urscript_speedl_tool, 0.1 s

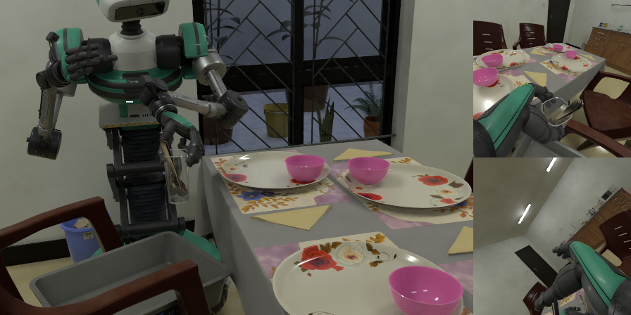R -329 136 1239, 99 -13 -8, -12 -29 -95, 96, tips 15 -12 123, 21 106 124, 4 106 125, -13 107 122, -28 104 102. L -154 383 1145, -14 74 -66, -98 0 22, 51, tips 16 -12 125, 24 -79 125, 6 -78 125, -10 -43 56, -22 -42 51. Camera 1249, -1 32 95, 100 3 0

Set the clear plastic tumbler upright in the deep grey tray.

speedl(in_tool([0.000, 0.001, 0.000, 0.00, 0.00, 0.00]), a=5) # right
rq_move(0) # right
set_thumb([0.000, 0.000, 0.000]) # right
set_index([0.000, 0.000, 0.000]) # right
set_middle([0.000, 0.000, 0.000]) # right
set_ring([0.000, 0.000, 0.000]) # right
set_little([0.000, 0.000, 0.000]) # right
speedl(in_tool([-0.093, 0.173, 0.117, -0.16, -0.03, 0.22]), a=5) # left
rq_move(158) # left
set_thumb([0.000, 0.000, 0.000]) # left
set_index([0.000, 0.000, 0.000]) # left
set_middle([0.000, 0.000, 0.000]) # left
set_ring([0.000, 0.000, 0.000]) # left
set_little([0.000, 0.000, 0.000]) # left
